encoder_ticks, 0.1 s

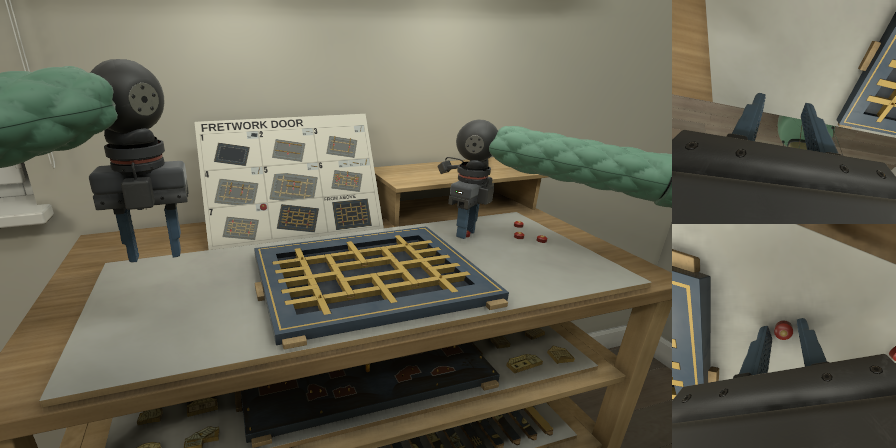R joints 86 49 -80 97 88 -97 18, 824 -287 28, 0 0 -100, 49 -87 0, 32. L joints 119 65 -104 118 105 -95 51, 645 351 156, 0 0 -100, -1 -100 0, 45. Torso joints 451. Base. Camera 65 253 416, 88 -26 -39, -29 -96 -1
3025,2606,1141,3148,3048,946,2248,32,3398,2791,862,3392,3248,967,2633,45,451,0,0,2048

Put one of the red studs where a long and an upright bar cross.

3025,2606,1141,3148,3048,946,2248,0,3398,2791,862,3392,3248,967,2634,45,451,0,0,2048
